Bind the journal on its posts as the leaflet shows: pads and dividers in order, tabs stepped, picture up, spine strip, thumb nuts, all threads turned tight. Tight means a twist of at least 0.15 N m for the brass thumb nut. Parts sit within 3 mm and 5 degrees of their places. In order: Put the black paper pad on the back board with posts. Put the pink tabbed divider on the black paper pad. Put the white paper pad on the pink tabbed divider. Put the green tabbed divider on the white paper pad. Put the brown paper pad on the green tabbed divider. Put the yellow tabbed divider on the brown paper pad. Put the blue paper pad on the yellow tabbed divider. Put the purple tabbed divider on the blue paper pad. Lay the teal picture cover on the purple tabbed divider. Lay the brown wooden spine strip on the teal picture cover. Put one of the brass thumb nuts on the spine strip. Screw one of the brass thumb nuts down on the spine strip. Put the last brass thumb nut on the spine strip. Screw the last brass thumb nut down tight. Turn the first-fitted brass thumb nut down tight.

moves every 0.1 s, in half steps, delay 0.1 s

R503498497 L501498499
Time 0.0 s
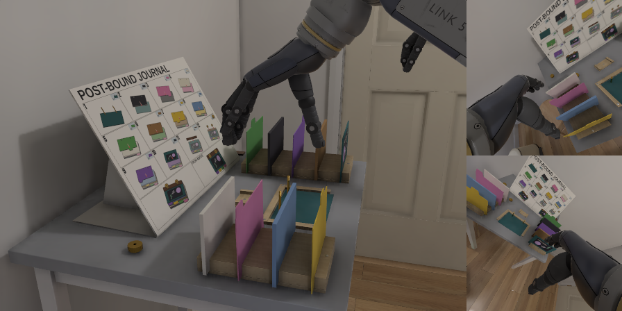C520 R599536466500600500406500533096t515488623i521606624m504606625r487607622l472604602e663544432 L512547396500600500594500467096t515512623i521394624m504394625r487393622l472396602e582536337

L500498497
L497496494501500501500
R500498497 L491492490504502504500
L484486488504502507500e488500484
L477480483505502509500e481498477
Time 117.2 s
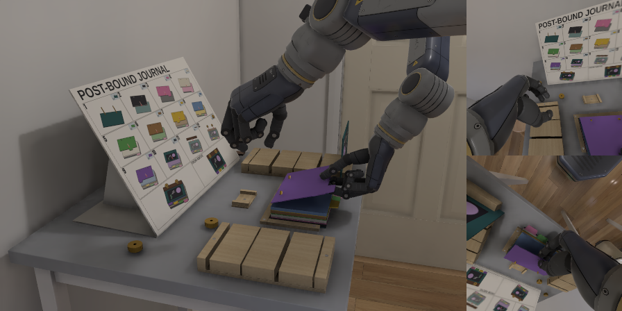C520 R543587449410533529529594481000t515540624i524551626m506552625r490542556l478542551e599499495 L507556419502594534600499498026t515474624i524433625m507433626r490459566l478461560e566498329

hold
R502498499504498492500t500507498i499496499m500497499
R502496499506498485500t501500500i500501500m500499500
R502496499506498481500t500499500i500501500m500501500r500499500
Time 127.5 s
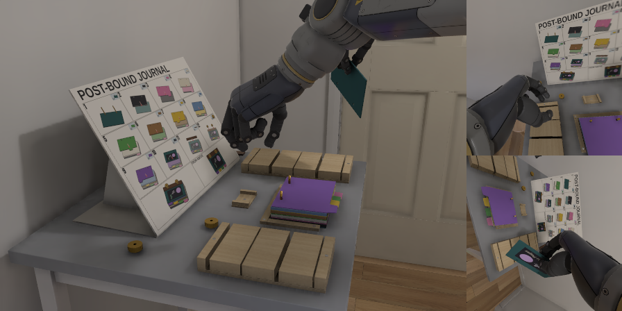C520 R560538488499585553406518470000t515540624i523553625m506553625r490543556l478541551e635483529 L507556419502594534600499498026t515474624i524433625m507433626r490459566l478461560e566498329

R496498463530460490500
R495502461530460490500e461478471
R495504461530462490500e456478464
R495506460530462490500e456484464
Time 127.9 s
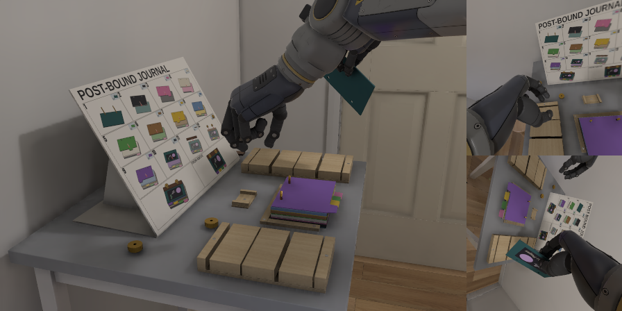C520 R559538481489573568419533452000t515540624i523553625m506553625r490543556l478541551e628479524 L507556419502594534600499498026t515474624i524433625m507433626r490459566l478461560e566498329

R495510460530460490500e458490463
R495514460530460490500e460492463
R495516461530460490500
R495516461530460490500
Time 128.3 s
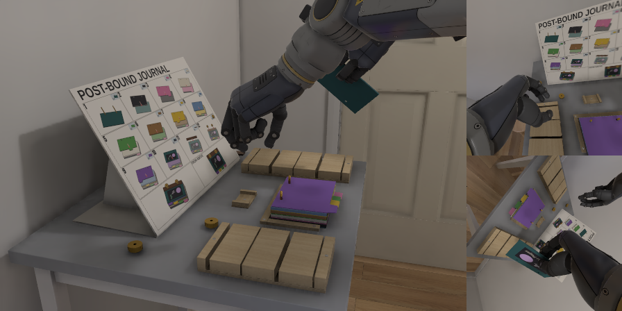C520 R556540472472556578439552440000t515540624i523553625m506553625r490543556l478541551e619476516 L507556419502594534600499498026t515474624i524433625m507433626r490459566l478461560e566498329

R497520461530462490500
R497524461532462489500
R496528463532460489500t501513496
R497530465530460490500e469502460
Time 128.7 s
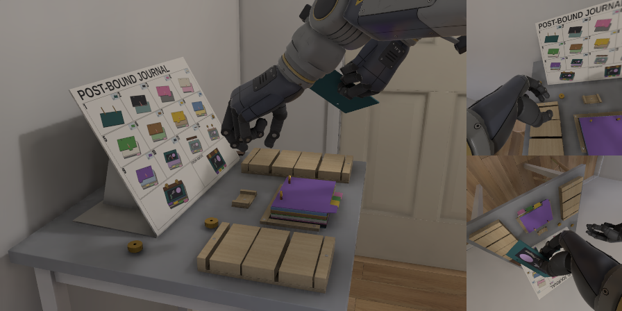C520 R554544464452540578463571441000t515540624i523553625m506553625r490543556l478541551e611476508 L507556419502594534600499498026t515474624i524433625m507433626r490459566l478461560e566498329

R497532467530462488500e471502459
R497536467530462490500e472510461
R499542471530460490500e475514462
R497544473530460490500
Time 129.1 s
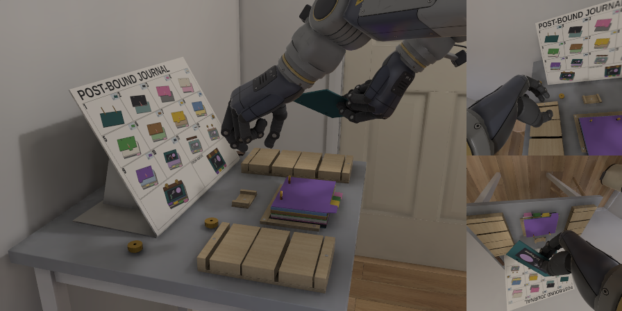C520 R552552456433527569486587452000t514540624i523553625m506553625r490543556l478541551e604477498 L507556419502594534600499498026t515474624i524433625m507433626r490459566l478461560e566498329

R498546475530460488500
R499550479530460488500
R499554484530460490500
R500558487530462490500
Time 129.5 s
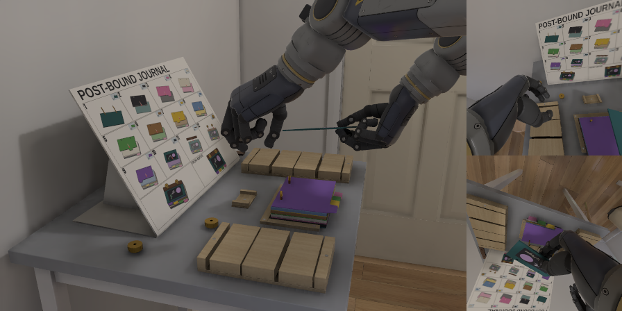C520 R550563450416519551506596473000t514540624i523553625m506553625r490543556l478541551e599481491 L507556419502594534600499498026t515474624i524433625m507433626r490459566l478461560e566498329

R501560491528464490500
R502562493519474494500e490560495
R502560493509486497500e496584512
R501550497e499564511 Le498496501
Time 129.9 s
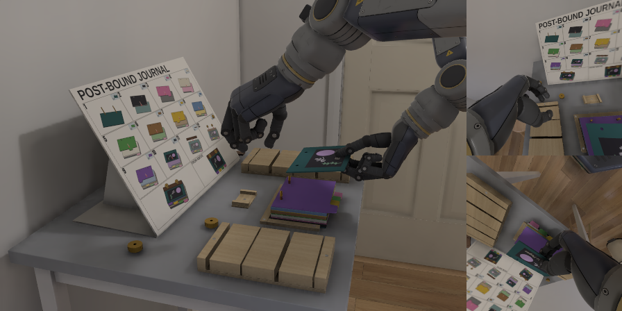C520 R549577447407517534515599493000t514540624i523553625m506553625r490543556l478541551e596490486 L507556419502594534600499498026t515474624i524433625m507433626r490459566l478461560e566499329

R503536501e497534497
R504520501e499514498
Re501508502
hold
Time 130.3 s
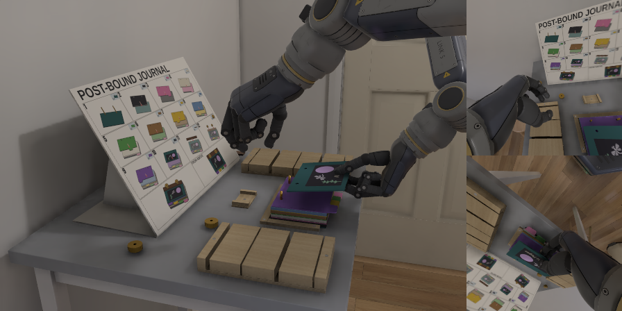C520 R549583446407517533516599494000t514540624i523553625m506553625r490543556l478541551e595500487 L507556419502594534600499498026t515474624i524433625m507433626r490459566l478461560e566498329

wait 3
R503498501
hold
hold
R496502506499500498500
R488504508499498498500
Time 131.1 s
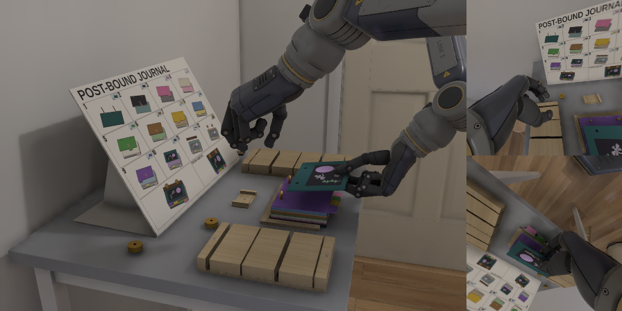C520 R549583447407517533516599494000t514540624i523553625m506553625r490543556l478541551e596500487 L507556419502594534600499498026t515474624i524433625m507433626r490459566l478461560e566498329

R482506510
R480508511500498500500e506512519
R482508510499498498500e510524522
R484506508e508520516
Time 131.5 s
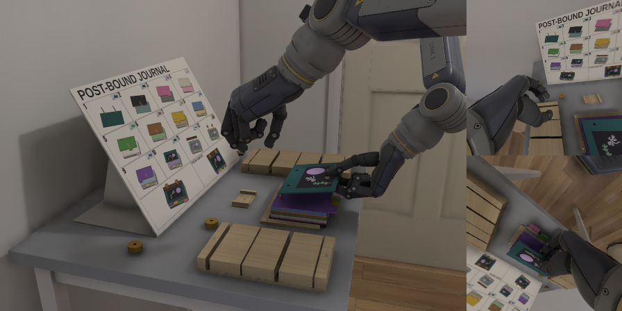C520 R545585449407518531517598494000t514540624i523553625m506553625r490543556l478541551e596501489 L507556419502594534600499498026t515474624i524433625m507433626r490459566l478461560e566498329

R488504508
R493504504
R496502501m500495498
R500504500
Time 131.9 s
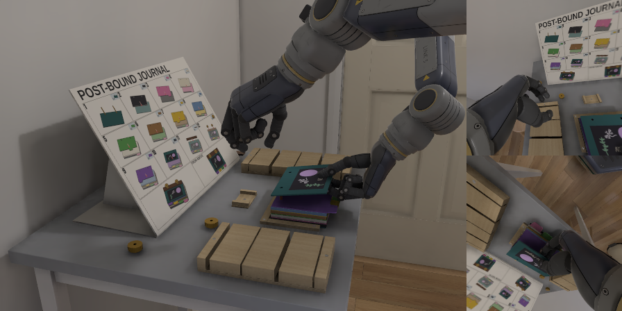C520 R542586450407519531518598494000t514540624i523553625m506553625r490543556l478541551e597504491 L507556419502594534600499498026t515474624i524433625m507433626r490459566l478461560e566498329

R503506501
R503506501
R502502499498500494500
R500496500496500489500
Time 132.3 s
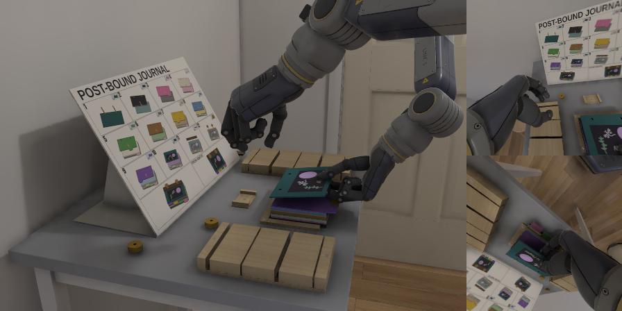C520 R542588450407519531518598494000t514540624i523553625m506553625r490543556l478541551e597505491 L507556419502594534600499498026t515474624i524433625m507433626r490459566l478461560e566498329

R499492503495500485500
R499492504495500485500
R499492504496500487500
R499492503496500489500
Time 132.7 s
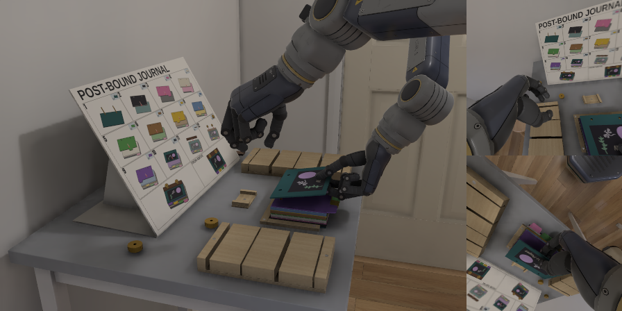C520 R541587450410531530529595490000t514540624i523553626m506553625r490543556l478541551e598502493 L507556419502594534600499498026t515474624i524433625m507433626r490459566l478461560e566498329

hold
R500498500497500499500
hold
hold
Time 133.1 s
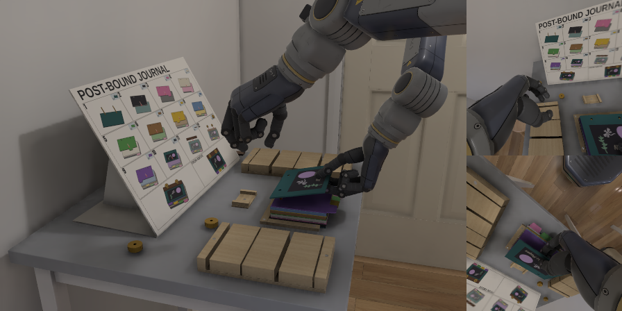C520 R541586450411535529533594488000t515540624i523553626m506553625r490543556l478541551e598501494 L507556419502594534600499498026t515474624i524433625m507433626r490459566l478461560e566498329

hold
hold
R503490503498498488500
R501484504497498480500
R501488502497498486500
